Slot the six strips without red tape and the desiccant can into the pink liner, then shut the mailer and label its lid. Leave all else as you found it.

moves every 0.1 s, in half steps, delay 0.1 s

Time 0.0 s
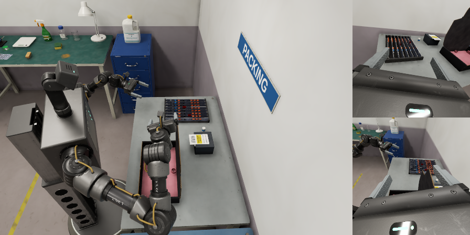C546 R484688429499535594596473511110e485705317 L448735537594517470469505405110e330755551

hold
R500496500 L500496500
R500484500e500486500 L500486500e500486500
R500470500e500470500 L500470500e500470500
R500456500e500458500 L498456499e500458500
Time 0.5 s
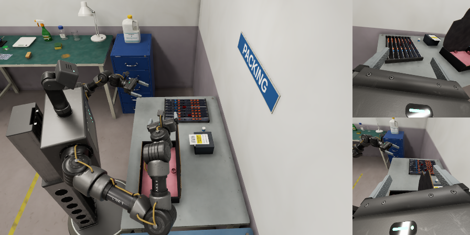C546 R484686429499535594596473511110e486703317 L448733537594517470469505405110e331754551

R498448499e501450503 L498448499e502452505
R498448499e501450503 L500448500e502452505
R500454500e500456500 L500454500e501454503
R500458500e500458500 L500458500e500456500
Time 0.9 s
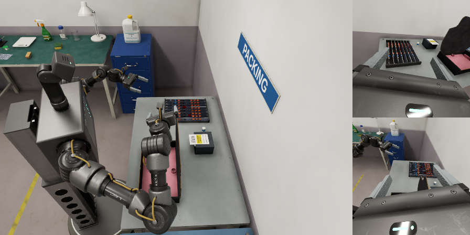C546 R484676429499535594596473511110e486694318 L448722537594517470469505405110e331744552

R500460500e500458500 L500458500e500458500
R500460500e500460500 L500458500e500460500
R500458500e500460500 L500460500e500460500
R500460500e500460500 L500462500e499460497
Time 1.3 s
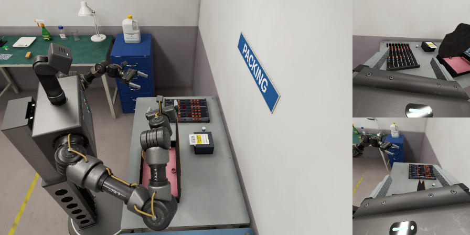C546 R484667429499535594596473511110e486685318 L448714537594517470469505405110e331735552

R500458500e498458499 L500460500e499458497
R500456500e500456500 L501456498e500456500
R498460499e498458499 L501458498e501458498
R498472499e497468497 L500470500e498466493
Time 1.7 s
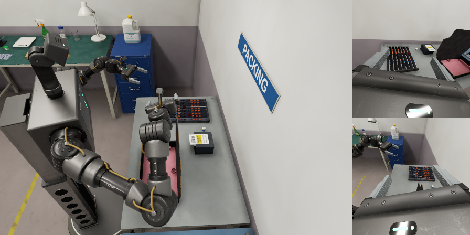C546 R484657429499535594596473511110e486674318 L448704537594517470469505405110e331724551

R501486498 L500486500e497482492
Le499496497
hold
hold
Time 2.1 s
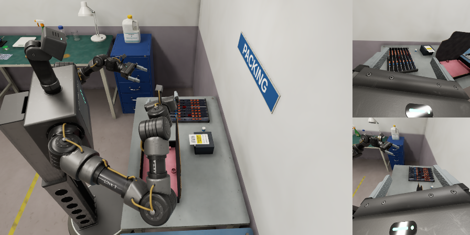C546 R484656429499535594596473511110e485672317 L448702536594517470469505405110e330722550

hold
hold
L498498499 B498500494
B493500480
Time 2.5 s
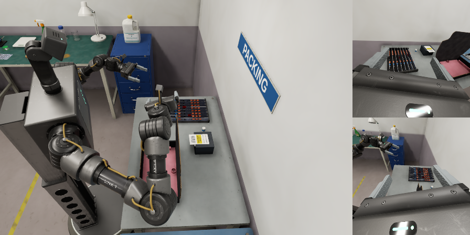C546 R484655429499535594596473511110e485672317 L448702537594517470469505405110e330722551

B488500463
L498496495 B483501448
R495496491 L498496493 B480501437
B477501431
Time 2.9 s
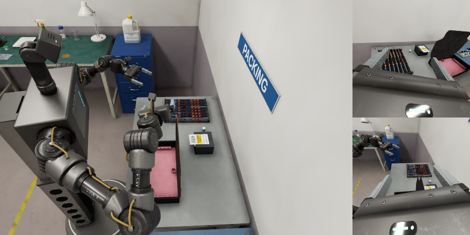C546 R480656413510535593596473499110e471672305 L457702524590517459458504409110e339722552

L501498498 B476502429
B477502430
R499500502 B479501437
B482501448
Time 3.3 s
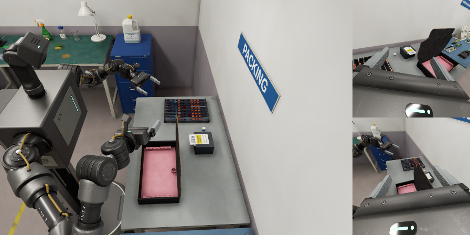C546 R467655386529534589594473480110e436672282 L468702500579517442440505420110e359722552

L501502503 B486501460
R503500503 L500502504 B492500474
hold
R504500506 L502502505
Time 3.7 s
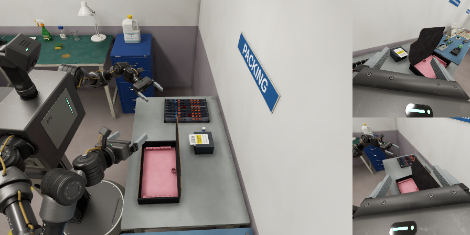C546 R458655374539534586591472470110e413672272 L470702487573517434432505426110e370722549

hold
R501500503
hold
hold
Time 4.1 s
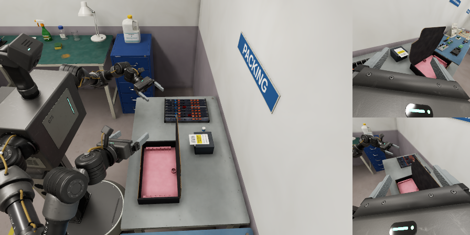C546 R459655375538535586591473470110e414672273 L471702488573517434433505426110e369722549

hold
hold
hold
hold
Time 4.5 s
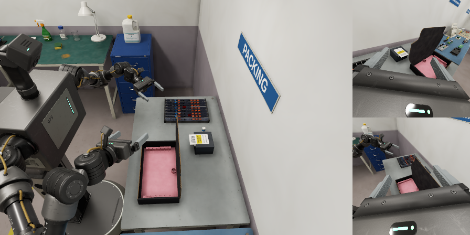C546 R459655375538535586591473470110e414672273 L471702488573517434433505426110e369722549

L514510514502496505500
L531522531506490511496
L550538554510482519500
L563548570513478527476
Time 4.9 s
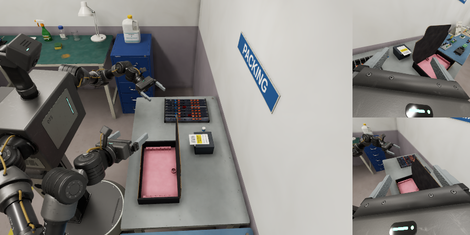C546 R459655375538534586591473470110e414672273 L475705492575523438436503423110e371720551

L568554578514476529500
L569554581514474529474
L568554583512474529500
L566550584512474529473
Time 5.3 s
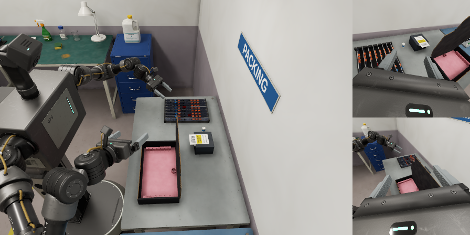C546 R459655375538535586591473470110e414672273 L490716508578544454450499414066e380711556

L563552585512474529500e568464503
L561552586512474530474e571474494
L558554583510474530500
L553554579509474532483
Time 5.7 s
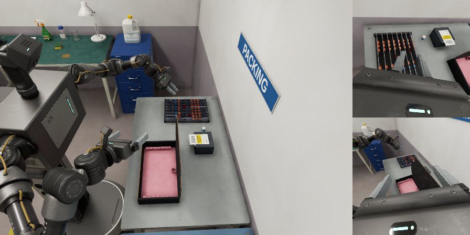C546 R459655375538535586591473470110e414672273 L503727526573563473466498406026e394704557

L546558574507474531500
L543558571507474531500
L541562566506476533500
L538566562506476533500
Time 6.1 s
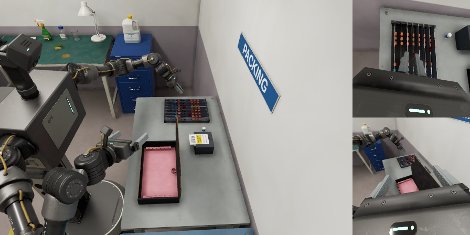C546 R459655375538535586591473470110e414672273 L513740541561579488485497401014e409699552

L534578554505478530500
L527584545505480526500
L519572529504486517500
L509554514503492510500
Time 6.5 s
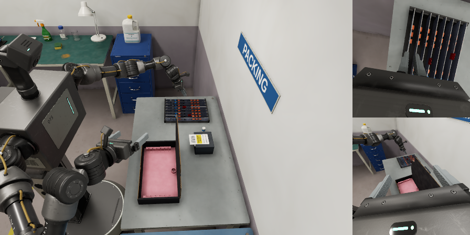C546 R459655375538535586591473470110e414672273 L519756553544590499500499400014e427694542

L503528503
L500510500
hold
hold
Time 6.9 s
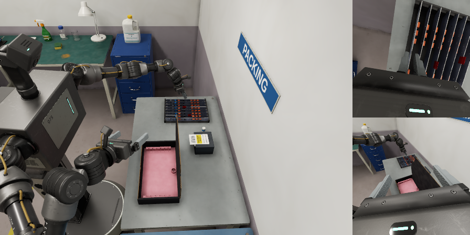C546 R459655375538535586591473470110e414672273 L520761554542591500502500400014e432694537

hold
hold
L502516501
L502532501503500499500
L503542499
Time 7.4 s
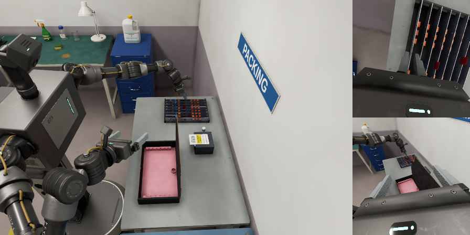C546 R459655375538535586591473470110e414672273 L520764554542591501502500400014e432695536

L503538499
L502522501
hold
hold
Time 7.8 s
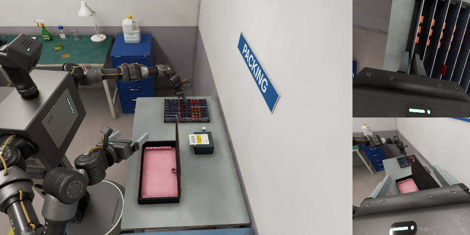C546 R459655375538535586591473470110e414672273 L521769554542591501502501400014e433696534

L500498500500500500486
hold
hold
hold
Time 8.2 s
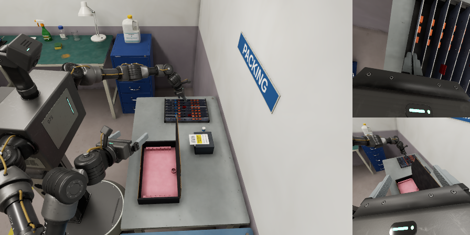C546 R459655375538535586591473470110e414672273 L521769554542591501502501400001e433696534

hold
hold
L500478500
L498454499
L496430500
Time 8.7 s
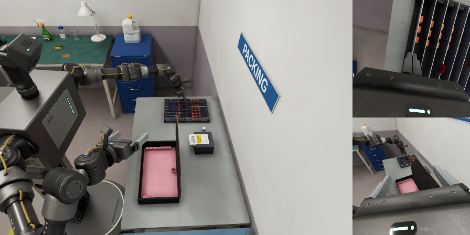C546 R459655375538535586591473470110e414672273 L521767554543590501502501400000e433696535

L492416499501504496500
L479404494502510490500e455496544
L463402485502518484500
L452404468502524479500
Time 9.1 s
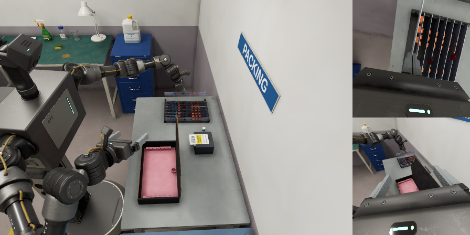C546 R459655375538535586592473470110e414672273 L517746552549587500495502400000e423694545

L448412445499528480500e419480563
L450422426497528481500e426460561
L453432413495528485500e440456549
L458438404493528486500
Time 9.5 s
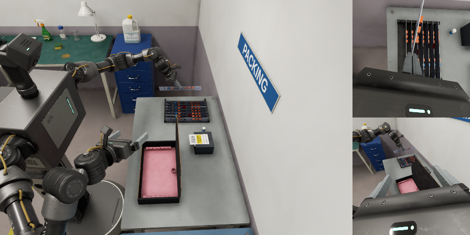C546 R459655375538535586591473470110e414672273 L507731541558581491479504402000e411690555

L462440399490528487500
L466444396489528489500
L468448395490528492500e493484508
L469450393490526492500e500482504
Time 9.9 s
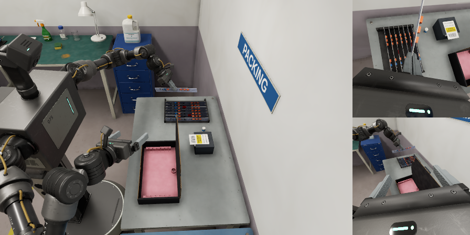C546 R459655375538535586591473470110e414672273 L499717518562574473459501409000e404685560

L470452391490526494500
L471454389490526494500
L473458388490526494500e526498489
L473460388490526494500e531494486
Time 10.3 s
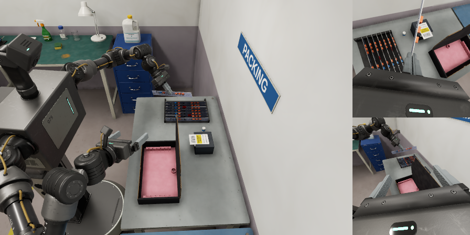C546 R459655375538535586591473470110e414672273 L493709499559570460445498416000e406684559

L472462386491526494500e540496481
L470466385491526496500e543494478
L472468386493526497500e550496472
L472472386493526497500e558502461
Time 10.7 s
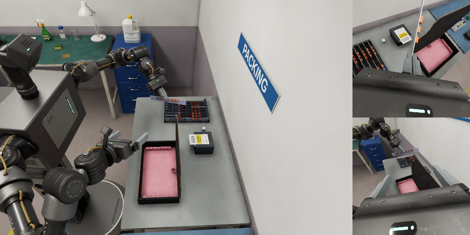C546 R459655375538535586591473470110e414672273 L487702475553565445431495428000e414682556

L470478385494526498500e562496458
L470484385496526499500e563494454
L470488385497528497500e564498446
L468496384499528497500e564494441
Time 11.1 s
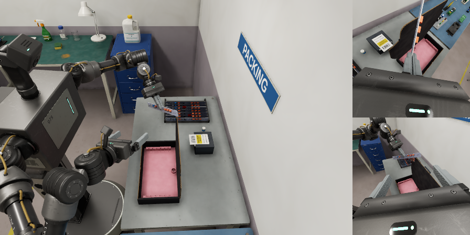C546 R459655375538535586591473470110e414672273 L480697451543562434419495442000e426682547

L468506386502528501500e564496437
L468520391504528501500e564504424
L468534395508528501500e561502423
L469552404513526501500e554498422
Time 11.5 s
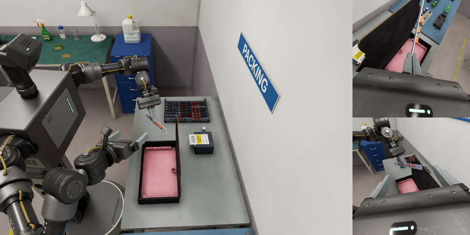C546 R459655375538535586591473470110e414672273 L473700428529564428409496459000e440681533

L471566415516524502500e547508420
L472584429520524504500e540516421
L474594440523522502500e534508425
L479602455525520503500e526510433
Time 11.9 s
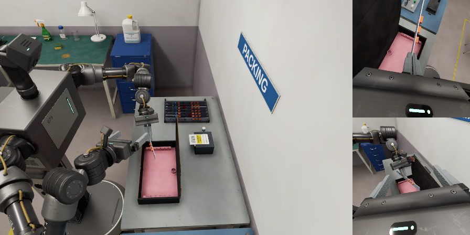C546 R459655375538535586591473470110e414672273 L467718409514575435403499478000e451683512

L482606465525518503500e519522435
L482612474525516503500
L486614481525514501500
L488612491523512501500
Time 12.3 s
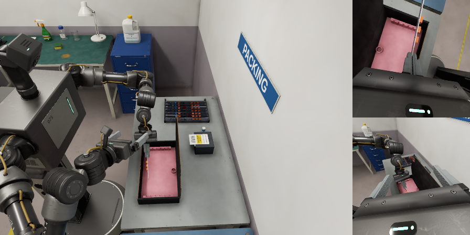C546 R459655375538535586591473470110e414672273 L463738404506584446401500488000e454687502

L491604496521510502500
L492582499514508501500
L496556500
L499528502503500499500
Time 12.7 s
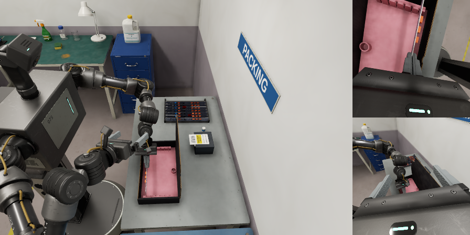C546 R459655375538535586591473470110e414672273 L462758402502590457400500496000e454695493

hold
L500498500
hold
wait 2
L502510501500502500500
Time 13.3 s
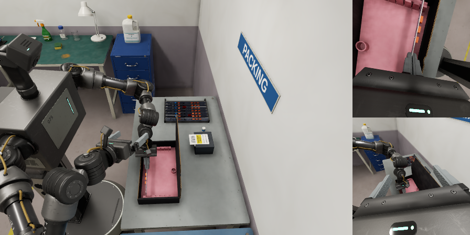C546 R459655375538535586591473470110e414672273 L462760403502591458400500495000e453697492

L502522501
L502528501
L501526498
L500524500
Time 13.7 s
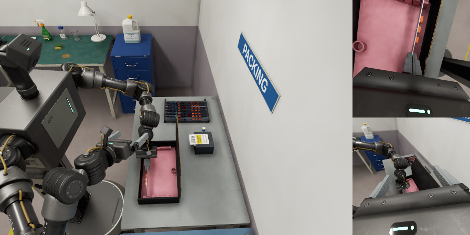C546 R459655375538535586591473470110e414672273 L462764403502591458400500496000e452699492

L500522500501500498500
L500512500
L498504499
hold
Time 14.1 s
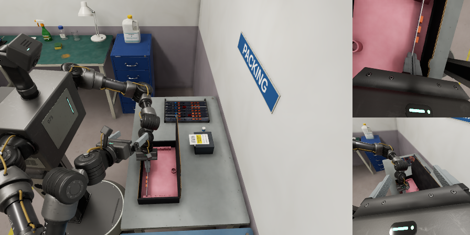C546 R459655375538535586591473470110e414672273 L462768402502591458400501496000e451701491

hold
L500500500500500500513
hold
hold
hold
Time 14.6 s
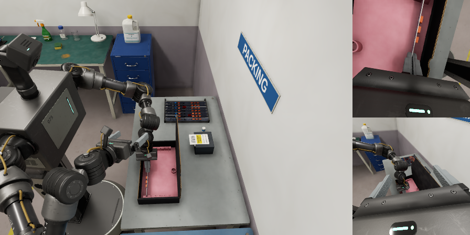C546 R459655375538535586591473470110e414672273 L462768402502591458400501496008e451702492

L500496500
L499478502
L501456503
L506432513500496500500
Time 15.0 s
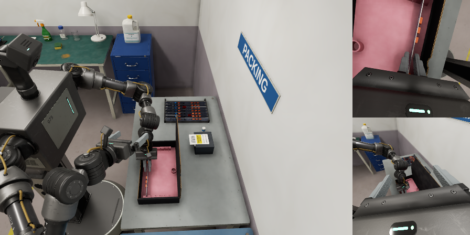C546 R459655375538535586591473470110e414672273 L462766403502591458400501496013e451701492

L512422530500490500500e517440528
L525428557499480502500e511430554
L535440580499474502500
L540458595499470502500
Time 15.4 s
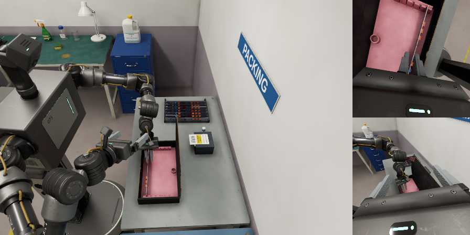C546 R459655374538534586591473470110e414672273 L466751411506591458401500486013e454689498

L542470600500468500500
L545480604500468500500
L544486606500466500500
L544492606500468500500
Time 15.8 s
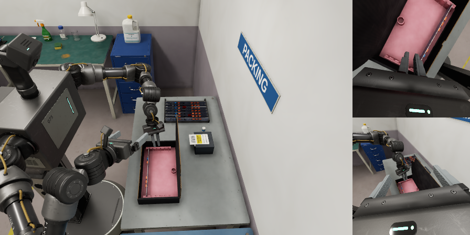C546 R459655375538534586591473470110e414672273 L475745432516590460407500464013e450683515

L544496607500468500500
L542498607500468500500
L542498607500468500500
L544500607502468501500
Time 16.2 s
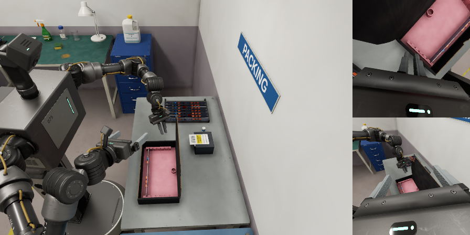C546 R459655375538535586591473470110e414672273 L484744454524590465418500443013e441681531

L542500605502468501500
L542500607500468500500
L540500606500468500500
L541502609500466500500
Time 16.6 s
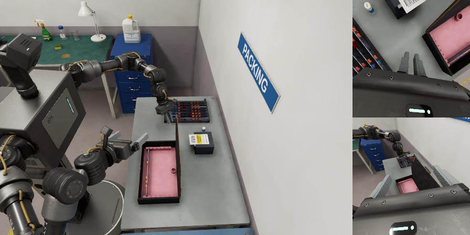C546 R459655375538534586591473470110e414672273 L494744476531591471433499426013e433679541

L542500607501466498500
L541500609503468499500e478484524
L541502609502468501500
L542502607500466500500
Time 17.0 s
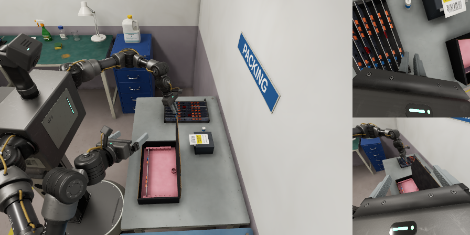C546 R459655375538535586591473470110e414672273 L504744502537591481455500411013e427676548

L541506609501466498500
L539510608501468498500
L539514608500468500500
L538520605502468501500
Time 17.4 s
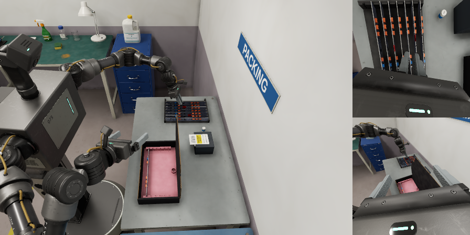C546 R459655375538535586591473470110e414672273 L511746522541591489475499403013e426676549

L538530601503468499500
L535546591501470498500
L528558576500476500500
L518558548502486501500
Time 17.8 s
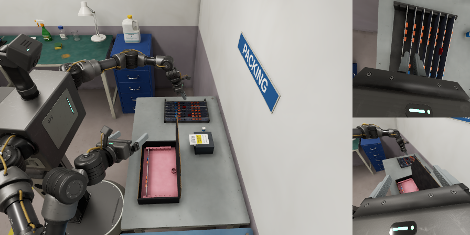C546 R459655375538535586591473470110e414672273 L519753542542591498496499400013e429678546

L509546521503492499500
L502526505
hold
hold
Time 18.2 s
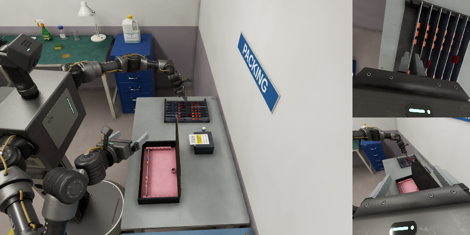C546 R459655375538535586591473470110e414672273 L521761547542591501502500400013e432682541

hold
L501518498
L501534498
L501540498
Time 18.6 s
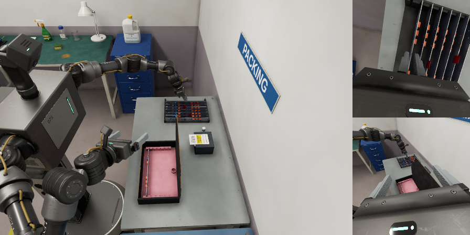C546 R459655375538535586591473470110e414672273 L520763547542591501502500400013e432683541

L501536498
L501522498
hold
hold
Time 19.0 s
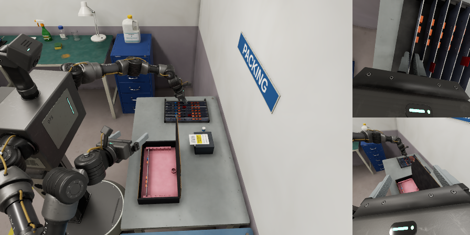C546 R459655375538535586591473470110e414672273 L521769546542591501502500400013e433687539

L500498500500500500487
hold
hold
hold
hold
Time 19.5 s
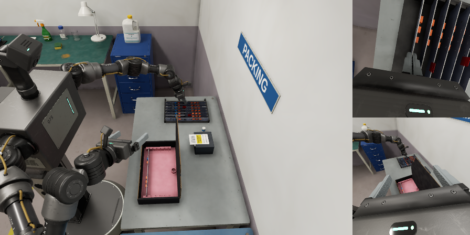C546 R459655375538535586591473470110e414672273 L521769547542591501502500400000e433687539

hold
L498480499
L498456499
L497432497500502500500
L492424493500504500500
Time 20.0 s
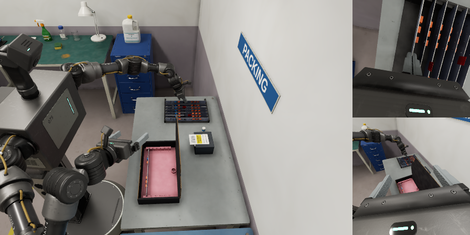C546 R459655375538535586591473470110e414672273 L521765547542591501502500400000e432685540

L475420475498510499500
L457426457500518500500
L437442441499528502500
L425458428499534502500
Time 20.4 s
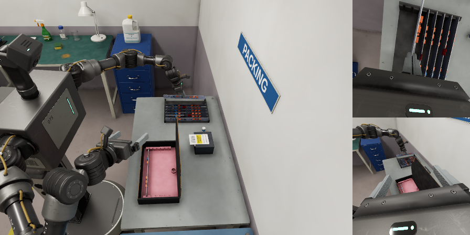C546 R459655375538535586591473470110e414672273 L516750542543590498495500400000e426677548

L418474420499536502500
L416482418499536502500
L417488416497536501500
L417496416497538501500
